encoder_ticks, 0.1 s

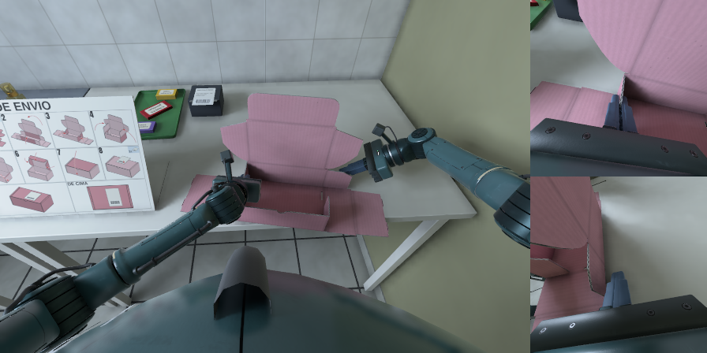R joints 54 38 -65 40 126 -69 -100, 570 -267 860, 15 76 -63, 98 -20 0, 0. L joints 30 17 -60 91 -10 -57 58, 551 23 874, 80 -16 -57, -20 -98 0, 2. Torso joints 472. Base. Head -4 49. Camera 105 -5 1397, 65 -4 -76, -6 -100 0
2658,2478,1309,2503,3476,1260,910,0,2391,2237,1370,3087,1938,1397,2703,2,472,0,0,2048,2006,2609

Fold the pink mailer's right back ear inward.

2617,2552,1309,2655,3464,1345,988,0,2386,2235,1369,3072,1942,1405,2708,0,471,0,0,2048,2006,2607
